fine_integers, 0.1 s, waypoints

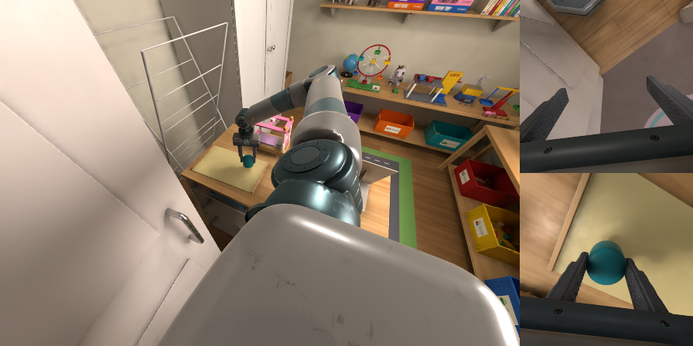R 424 -649 821, 0 0 -100, 94 33 0, 59. L 141 580 1177, 0 0 -100, -86 50 0, 128. Base. Head -65 50. Camera 85 -71 1508, 27 -58 -77, -91 -42 0
42441,-64894,82131,18191,25561,-26,5858,14064,57965,117738,-15675,27226,33,12800,0,0,0,-11356,8738

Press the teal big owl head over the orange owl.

34219,-62101,86545,18217,25596,74,4560,13957,57984,117741,-15649,27185,-44,12800,52,8,0,-11234,8704
